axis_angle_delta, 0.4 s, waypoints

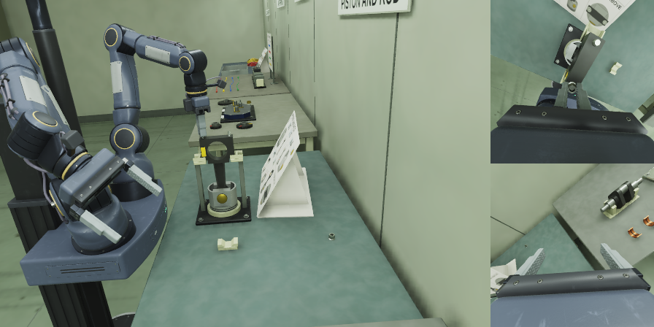R 253 -397 325, 73 -18 -66, -46 -84 -29, 110. L 317 155 304, 0 0 -100, 36 -93 0, 15. Base. Camera 472 -968 631, -2 93 -37, 100 -1 -8

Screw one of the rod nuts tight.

right position: 0.0 0.0 0.0
left position: 0.0 0.0 0.0; rotation: 0.00 0.01 -1.00 50.5; gripper: 0.0
base: 0.0 0.0 0.0
